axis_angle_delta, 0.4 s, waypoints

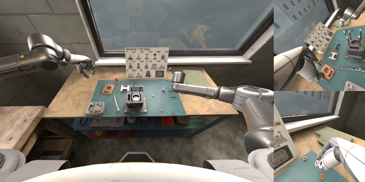R 753 -336 67, 42 22 -88, 43 -90 -2, 0, tips 17 40 134, 17 63 135, 7 48 69, -11 46 61. L 574 290 297, 0 0 -100, -82 58 0, 11, tips 15 -31 134, 17 -70 135, 7 -47 80, -11 -44 71. Base. Head 0 50. Camera 133 0 666, 64 0 -77, 0 -100 0

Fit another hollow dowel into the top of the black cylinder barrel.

right position: -5.2 8.4 5.1; rotation: 0.02 0.02 1.00 30.2; thumb: 0.0 0.8 -0.2; index: 0.1 -0.9 -0.3; middle: 0.0 0.1 -0.2; ring: 0.0 0.0 0.0
left position: 0.0 0.0 0.0; rotation: 0.75 -0.64 0.16 0.1; gripper: 1.1; thumb: 0.0 0.0 0.0; index: 0.0 0.0 0.0; middle: 0.0 0.0 -0.1; ring: 0.0 0.0 0.0
base: 0.0 0.0 0.0
